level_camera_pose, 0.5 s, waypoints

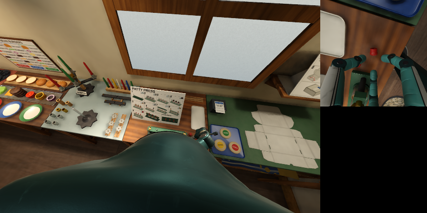R 282 828 201, 0 100 0, -41 0 -91, 43, tips 0 -30 152, 26 15 153, -26 15 153. Base. Camera 887, 0 86 51, 100 0 0
R571707300500600500459500409043t500500500i500500500m500500500 B500500500

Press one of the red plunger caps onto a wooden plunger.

R571717300500600500459500409043
